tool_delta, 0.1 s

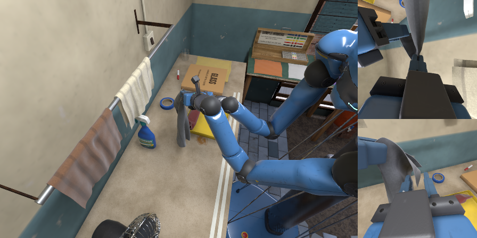R 43 665 728, -82 28 50, 49 -12 86, 34. L 16 586 675, -43 42 80, -90 -23 -36, 4. Base. Camera 1845, -1 75 66, 100 1 0

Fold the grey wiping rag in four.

R501500505500500500500 L500500500500500500502 B500500500
